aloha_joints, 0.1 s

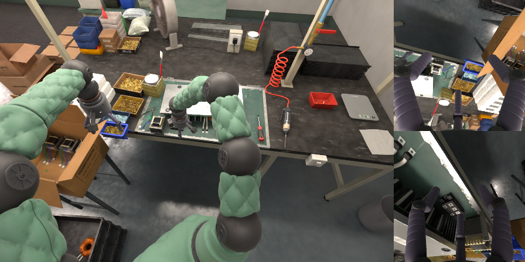R joints 17 40 14 86 -43 34 -28, 575 -348 846, 9 -9 -99, -70 70 -12, 76. L joints -26 45 1 70 -19 74 33, 590 -37 1122, 0 0 -100, 0 100 0, 102. Torso joints 254. Camera 34 -46 1715, 46 -34 -82, -60 -80 0
[-0.458, 0.783, 0.019, 1.227, -0.327, 1.287, 0.578, 1.00, 0.300, 0.696, 0.252, 1.502, -0.743, 0.594, -0.496, 0.74, 0.254]

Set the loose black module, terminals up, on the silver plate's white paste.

[-0.458, 0.783, 0.019, 1.226, -0.327, 1.288, 0.578, 1.00, 0.290, 0.728, 0.235, 1.462, -0.718, 0.618, -0.508, 0.74, 0.254]
